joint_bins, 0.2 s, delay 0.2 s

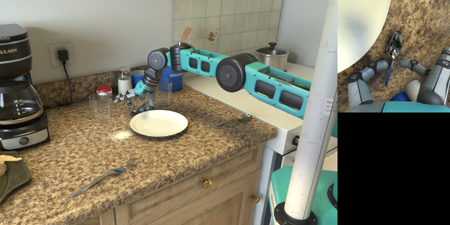R joints -54 75 24 -26 56 -19, 393 671 12, 1 43 -90, -14 89 43, 18, tips 0 -18 107, 19 84 111, 0 15 109, -19 84 111. Camera -598 357 482, 89 17 -42, 19 -98 0

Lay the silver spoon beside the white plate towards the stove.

129 124 126 123 136 137 53 128 128 128 128 129 127 128 128 128 128 128 128
